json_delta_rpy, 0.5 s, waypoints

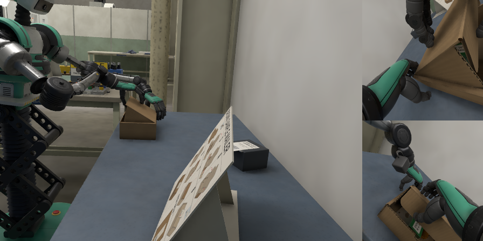R 513 52 927, 34 9 -93, 89 28 35, 58, tips 16 9 124, 21 82 125, 4 82 125, -12 82 122, -27 83 109. L 613 114 844, 14 -14 -98, -64 74 -20, 55, tips 15 -12 124, 21 -82 125, 4 -82 125, -13 -82 122, -28 -85 110. Base. Camera 607 -1385 1232, 10 96 -26, 99 -8 6

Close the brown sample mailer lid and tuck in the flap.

{"right": {"position": {"x": -7.5, "y": 0.4, "z": -17.2}, "rotation": {"roll": 0.6, "pitch": -3.1, "yaw": -0.2}, "grip": 0.48, "thumb": {"thumb_x": -1.1, "thumb_y": 4.5, "thumb_z": -0.1}, "index": {"index_x": 0.0, "index_y": 0.6, "index_z": 0.0}, "middle": {"middle_x": 0.0, "middle_y": 0.4, "middle_z": 0.0}, "ring": {"ring_x": 0.0, "ring_y": 0.8, "ring_z": 0.0}, "little": {"little_x": 0.0, "little_y": 1.6, "little_z": 0.0}}, "left": {"position": {"x": -0.1, "y": 0.0, "z": -0.3}, "rotation": {"roll": 0.0, "pitch": -0.1, "yaw": -0.1}, "thumb": {"thumb_x": 0.1, "thumb_y": -0.1, "thumb_z": 0.0}, "index": {"index_x": 0.0, "index_y": 2.0, "index_z": 0.0}, "ring": {"ring_x": 0.0, "ring_y": 0.5, "ring_z": 0.0}, "little": {"little_x": 0.4, "little_y": 0.8, "little_z": 0.0}}, "base": {"forward": -0.1, "left": 0.0, "turn_left": 0.0}}
